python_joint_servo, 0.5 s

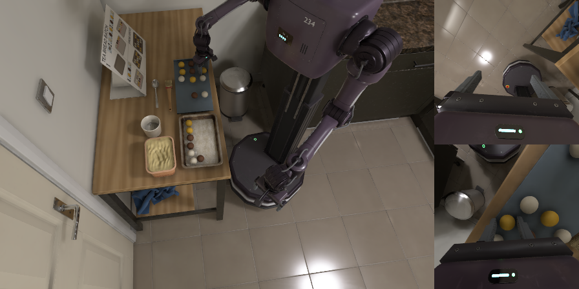R joints -50 30 30 83 -50 -29 -65, 92 -513 823, 0 0 -100, 100 10 0, 45. L joints -5 -1 6 96 -18 -92 11, 423 240 926, 0 0 -100, 0 -100 0, 110. Torso joints 945. Base. Camera 824 370 2014, -34 -35 -87, -73 68 1
right.servo_j([-0.878, 0.521, 0.526, 1.457, -0.864, -0.512, -1.131])
right.gripper.move(0.045)
left.servo_j([-0.082, -0.016, 0.113, 1.682, -0.309, -1.602, 0.198])
left.gripper.move(0.110)
torso.move(0.945)
base.move(0.000, 0.000, 0.000)

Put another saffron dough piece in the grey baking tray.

right.servo_j([-0.878, 0.522, 0.527, 1.457, -0.867, -0.512, -1.129])
right.gripper.move(0.026)
